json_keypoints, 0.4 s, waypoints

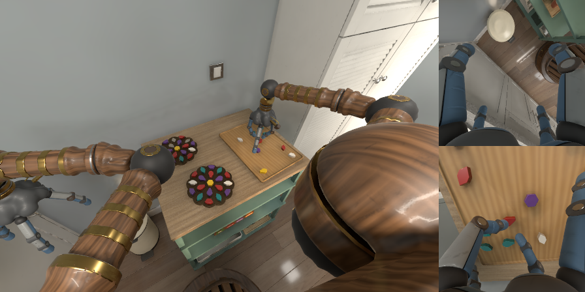R 590 -615 57, 0 0 -100, 78 63 0, 29, tips 0 -24 178, 146 0 158, 0 24 179, -146 0 158. L 603 328 120, 0 0 -100, 0 -100 0, 195, tips 0 110 179, 110 0 179, 0 -110 179, -110 0 179. Base. Head -32 46. Camera 104 -47 712, 59 -37 -72, -53 -85 0
{"right": {"points": [589.4, -615.1, 177.5, 570.6, -629.8, 57.4, 608.4, -599.4, 57.6], "thumb": [0.0, -23.9, 178.3], "index": [145.8, 0.0, 157.8], "middle": [0.1, 24.2, 179.1], "ring": [-145.5, 0.0, 157.9]}, "left": {"points": [603.7, 327.5, 239.9, 603.4, 220.1, 119.7, 603.5, 435.5, 120.2], "thumb": [0.0, 109.7, 178.9], "index": [109.8, 0.0, 178.8], "middle": [0.0, -109.8, 178.8], "ring": [-109.8, 0.0, 178.8]}, "base": [0.0, 0.0, 0.000], "head": [-0.557, 0.802]}

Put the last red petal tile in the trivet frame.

{"right": {"points": [582.6, -627.7, 174.1, 563.3, -643.2, 54.2, 601.4, -612.5, 54.1], "thumb": [0.0, -24.0, 178.3], "index": [145.3, 0.0, 158.1], "middle": [0.1, 24.7, 179.5], "ring": [-145.4, 0.0, 157.9]}, "left": {"points": [604.0, 327.8, 239.7, 603.7, 220.3, 119.5, 603.8, 435.7, 120.0]}}
